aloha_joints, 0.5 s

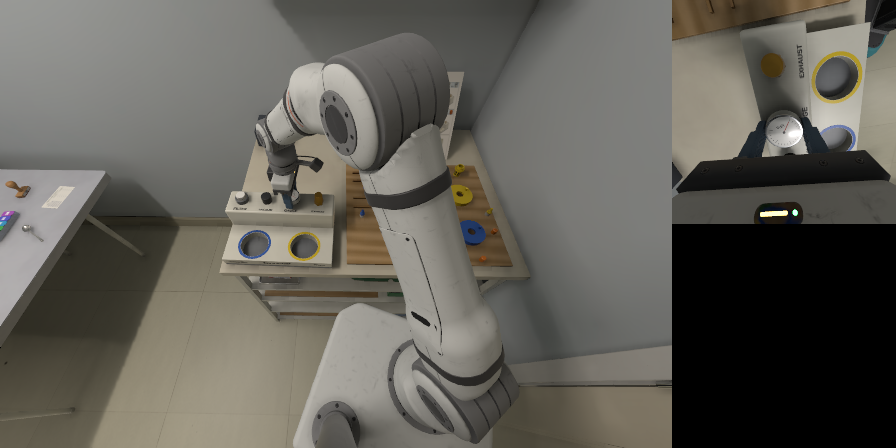R joints -55 35 97 0 48 130, 381 458 134, 0 0 -100, -97 -25 0, 49. Torso joints 530. Base. Head 20 57. Camera -11 174 717, 51 19 -84, 35 -94 0
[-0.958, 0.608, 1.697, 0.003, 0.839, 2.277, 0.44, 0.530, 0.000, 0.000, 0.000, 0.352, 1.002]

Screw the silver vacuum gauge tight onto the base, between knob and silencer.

[-0.957, 0.607, 1.698, 0.003, 0.838, 2.286, 0.59, 0.530, 0.000, 0.000, 0.000, 0.352, 1.002]
